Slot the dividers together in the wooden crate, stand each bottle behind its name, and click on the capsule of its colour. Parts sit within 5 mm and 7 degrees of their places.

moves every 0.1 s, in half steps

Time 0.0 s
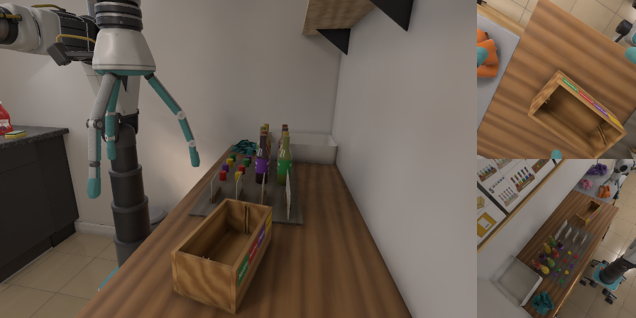C518 R460532354500600500521500598175t500404700i583548700m417548700e370470350

R498498504
R505500513t500506500i495497500m505497500
R515502526500502500500t500512500i490494500m510494500
R535508548500508500500t500512500i490494500m510494500
R555514572500516500500t500511500i491495500m509495500
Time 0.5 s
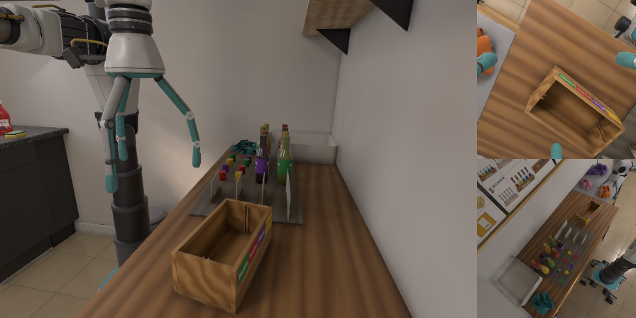C518 R464533359500600500523500597154t500417700i572541700m428541700e373470349

R571520592500526500500t500511500i490495500m510495500
R578524605500532500500t500511500i491495500m509495500
R581526609500536500500t500511500i491495500m509495500
R581526611500540500500t500511500i491494500m509494500
R581526609500542498500t500511500i491494500m509494500e607514511
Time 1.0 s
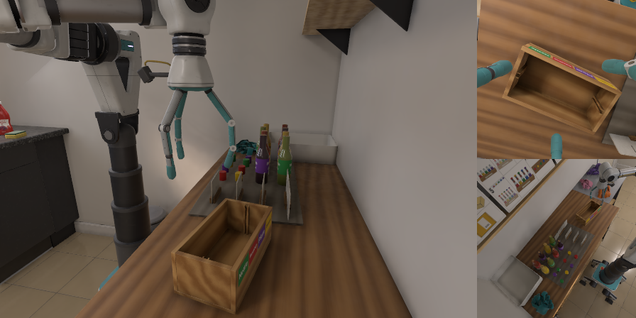C518 R480538378499600500544501590122t500434700i559534700m441534700e394474349

R581526609500544498500t500511500i490494500m510494500e607514517
R581526607500546498500t500511500i490495500m510495500
R580526605500548498500t500511500i490495500m510495500
R578528603500548498500t500512500i490494500m510494500
R578528599500548498500t500512500i490494500m510494500
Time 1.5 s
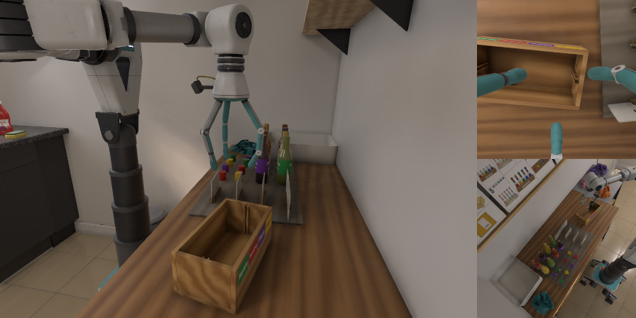C518 R498545401500600500572500569085t500453700i543525700m457525700e420478355

R576526598500546500500t500512500i490494500m510494500
R578522601500546500500t500512500i489494500m511494500
R578518603500546498500t500506500i489494500m511494500
R578518605500548498500t500506500i495497500m505497500e592514564
R577518607500548498500t500502499
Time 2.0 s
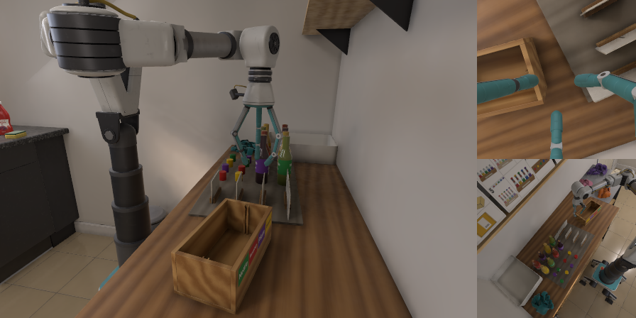C518 R517551424499600500593501536050t500470700i527516700m473516700e443483367

R577518609500546498500t500508498i493496498m507496498
R579520609500546498500t500501500i499499500m501499500
R579524609500544498500t500504500i494497499m506497499
R579530609500542498500t500497501i502501501m498501501
R577536609500538498500e572518604
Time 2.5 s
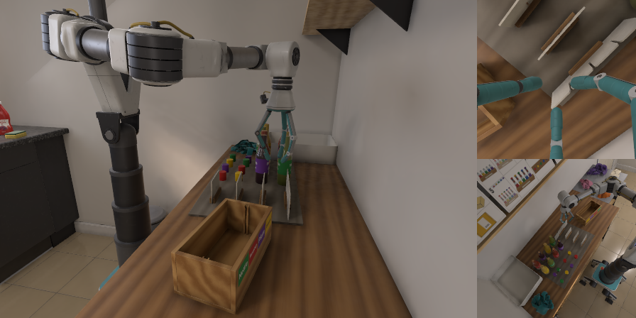C518 R535556447499600500600501504042t500472699i524514699m476514699e462487387

R574544604500536498500
R568554598500532498500
R552558576498524498500
R533554550
R516538524
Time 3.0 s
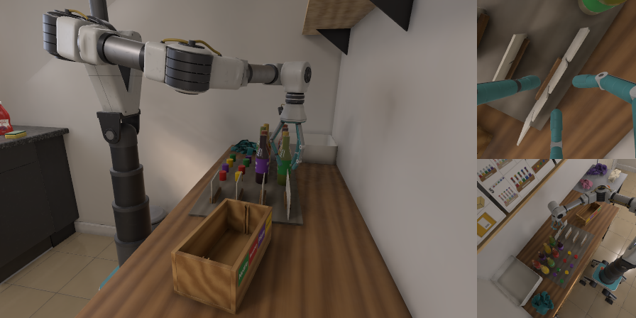C518 R547568464499600499599501485045t500471700i525514700m475514700e473492409

R503522508
hold
hold
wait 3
R498496504
R497494506
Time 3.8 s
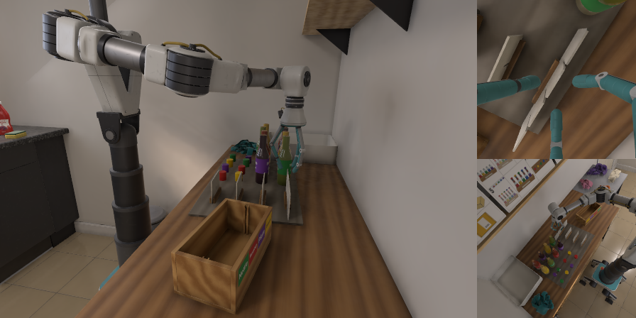C518 R547570464500600500599500485045t500471700i525514700m475514700e473493410

hold
hold
hold
R498500502t500501500i499499500m501499500
R498512502t500505500i495497500m505497500
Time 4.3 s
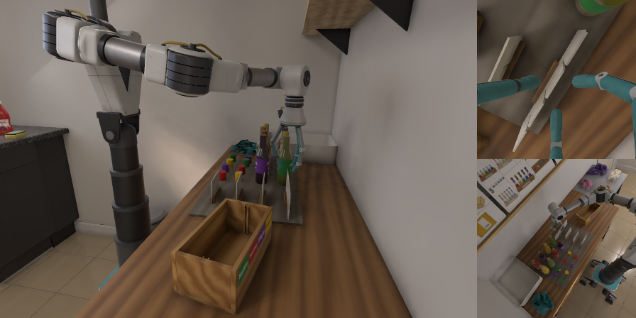C518 R547570465500600500599500485044t500472700i525514700m475514700e474493410

R498528502
R496546500t500505500i495497500m505497500
R496556500t500505500i495497500m505497500
R498552500t500505500i495497500m505497500
R498538502t500505500i495497500m505497500e496512504
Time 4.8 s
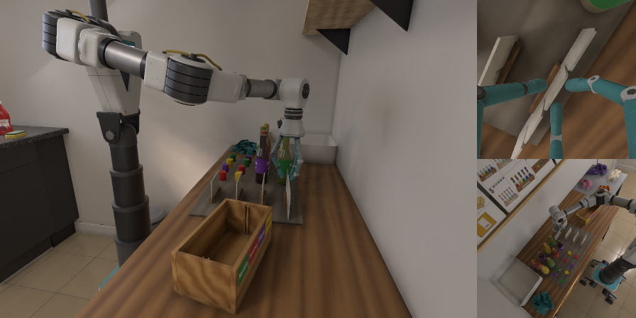C518 R547579464499600500599501485026t500480699i517509700m483509700e473498411

R498522502t500505500i495497500m505497500e498506502
Rt500505500i495497500m505497500
Rt500505500i495497500m505497500
Rt500505500i495497500m505497500
Rt500505500i495497500m505497500
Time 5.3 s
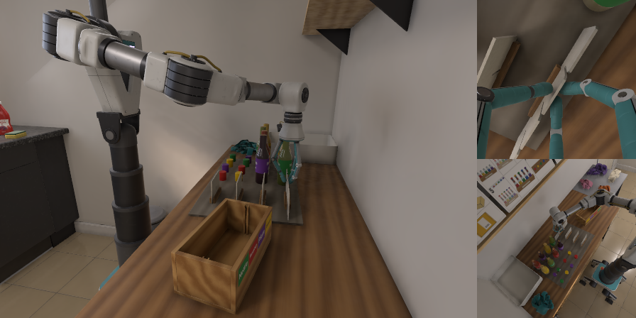C518 R547582464500600500599500485007t500489700i508504700m492504700e473499411

Rt500505500i495497500m505497500
Rt500501500i495497500m505497500
Rt500506498i493496497m507496497
Rt500512495i486491493m514491493
Rt500518493i480488489m520488489
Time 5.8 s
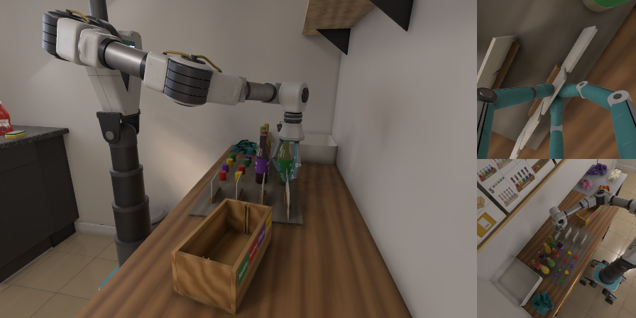C518 R547582464500600500599500485000t500491699i505503700m495503700e473499411

Rt500516493
Rt500517494i480488490m520488490
hold
Rt500516494
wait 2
R500482504
R498466502
R498454498
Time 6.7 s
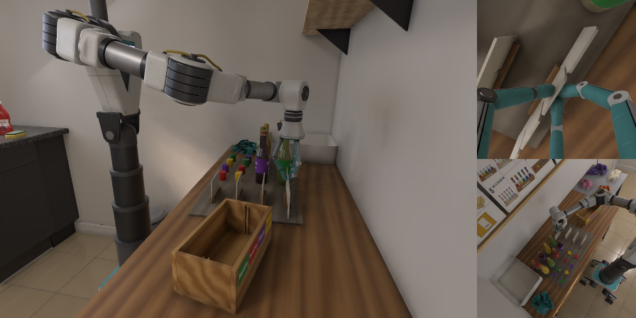C518 R547580464500600500599500485000t500492699i504503699m496503699e473498411

R495452489
R489446471500502500500
R483440448500504500500
R476430423500506500500
R469426408500508500500e464462418
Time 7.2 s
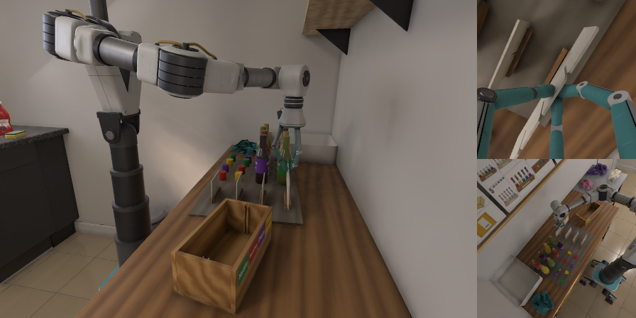C518 R545568456500600500599500483000t500492699i504503699m496503699e470493402

R462426398500508500500
R455432395500510502500
R443448394500510502500
R432458395500512502500
R424472396500512502500e419486409
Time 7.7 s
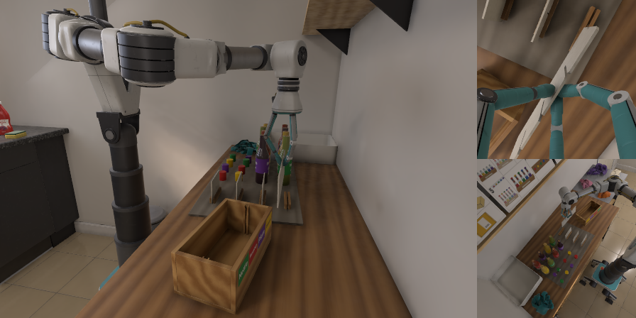C518 R535555433501600500597500476000t500492699i504503699m496503699e458487382

R418480397500512502500e413486413
R416484399500512502500e408488418
R416486399500510502500e403488424
R414488399500510502500
R416490399500510500500
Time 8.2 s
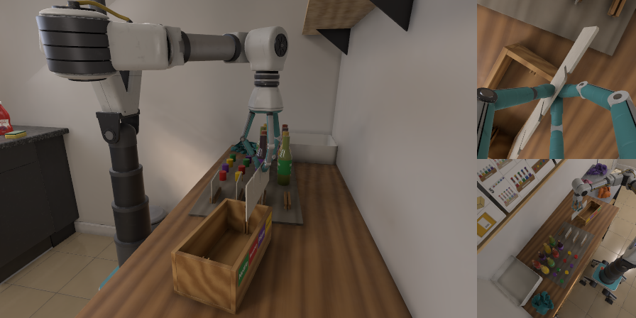C518 R517552410500600500595500468000t500492699i504503699m496503699e437484364

R418492401500510500500
R425496410
R439502429498504502500
R457506451498502502500
R477506473
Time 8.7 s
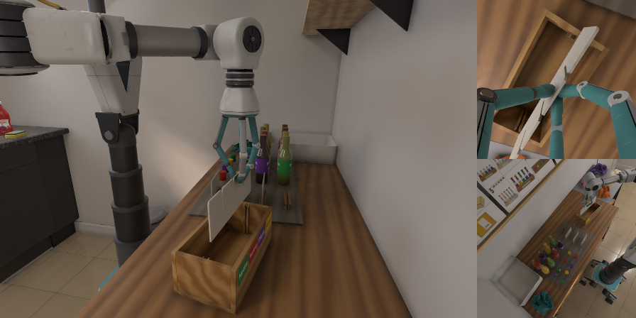C518 R503552391500600500593500464000t500492699i504503699m496503699e419482355

hold
hold
hold
R498504498504502500500
R497510494510502501500
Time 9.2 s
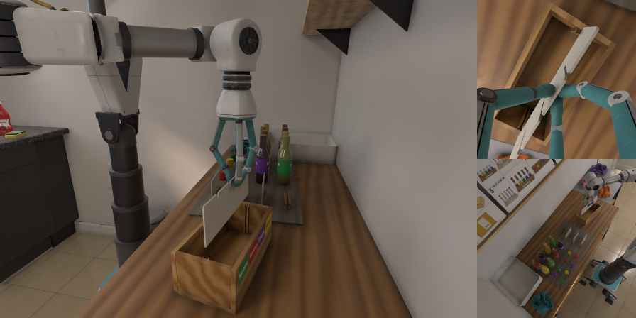C518 R501553389500600501593501463000t500492699i504503699m496503699e417482354

R497516494
R496518498506500501500
R498518500
R498518502
R496518500
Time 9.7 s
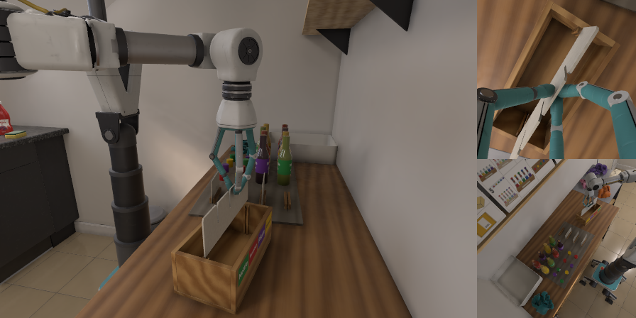C518 R501558389499600505593502463000t500492699i504503699m496503699e415484354

R494518497
R496516498
R498516500
R500522504498500500500
R499530506496500502500e506506503
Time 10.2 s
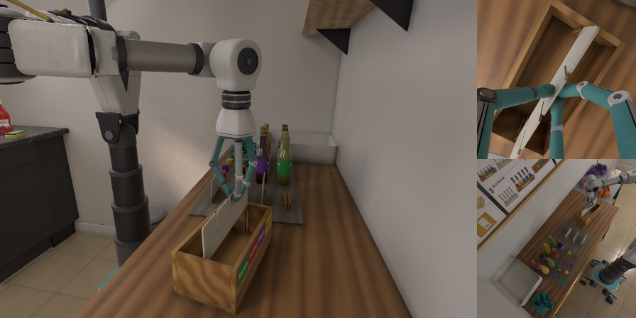C518 R501562388499600505593502463000t500492699i504503699m496503699e415485354

R499542508492500503500
R501550508490500503500
R501556508492500503500
R499558506494500501500
R499558506
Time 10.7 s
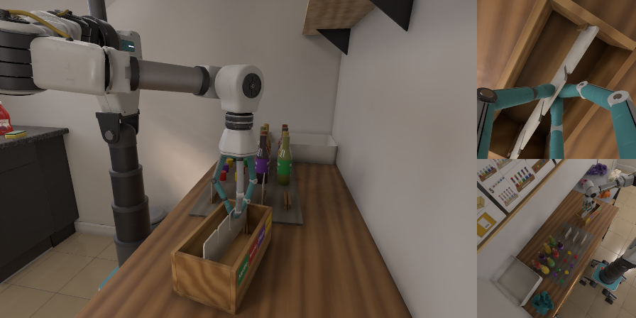C518 R501573389497600499593503463000t500492699i504503699m496503699e419489356

R497558506
R500548504
R498536502
hold
hold
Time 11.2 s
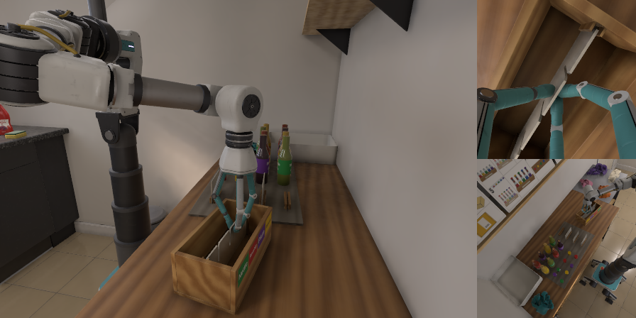C518 R501583389497600499593502463000t500492699i504503699m496503699e419493357

R498500504
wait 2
Rt500508497i490494495m510494495
R498498502t500499500i500500501m500500501
Ri501500500m499500500
Rt500499500i501501500m499501500
Rt500499500i501501499m499501499
R498494504t500498500i502501500m498501500
R498480504t500491500i509504500m491504500
